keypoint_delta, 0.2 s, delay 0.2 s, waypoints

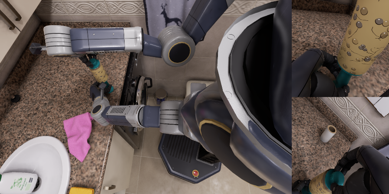R -259 480 413, 0 100 0, -5 0 100, 22, tips 16 28 124, 23 65 125, 6 65 125, -10 40 60, -21 40 54. L -258 669 412, 28 61 74, 93 0 -36, 19, tips 16 -30 124, 24 -63 125, 6 -65 125, -10 -43 56, -22 -42 51. Base. Camera 1595, -8 89 45, 100 9 0

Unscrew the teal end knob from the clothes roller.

R499502501522499526482499475t500517495i499493498m500489496r500500499l500500499 L501504501487500503514500493t501471488i497515494m500513495r500500500l500500500 B500500500
